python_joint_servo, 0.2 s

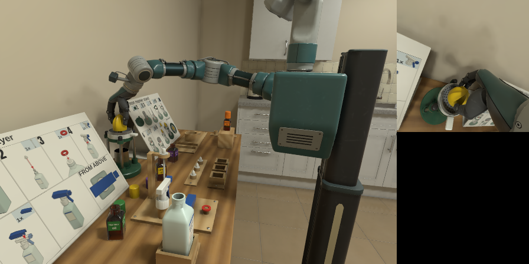R joints 101 14 -96 76 66 -78 75, 668 42 215, 0 1 -100, 99 -16 0, 43, tips 15 18 124, 25 75 125, 7 76 125, -11 43 56, -22 42 51. Torso joints 646. Base. Camera 73 730 420, 35 -90 -27, -93 -37 3
arm.servo_j([1.768, 0.247, -1.675, 1.331, 1.153, -1.357, 1.304])
arm.gripper.move(0.043)
arm.move_thumb(0.015, 0.018, 0.124)
arm.move_index(0.025, 0.075, 0.125)
arm.move_middle(0.007, 0.076, 0.125)
arm.move_ring(-0.011, 0.043, 0.056)
arm.move_little(-0.022, 0.042, 0.051)
torso.move(0.646)
base.move(0.000, 0.000, 0.000)

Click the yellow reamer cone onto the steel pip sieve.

arm.servo_j([1.758, 0.250, -1.679, 1.340, 1.143, -1.351, 1.313])
arm.gripper.move(0.028)
arm.move_thumb(0.018, 0.053, 0.112)
arm.move_index(0.022, 0.057, 0.121)
arm.move_middle(0.006, 0.057, 0.119)
arm.move_ring(-0.011, 0.043, 0.055)
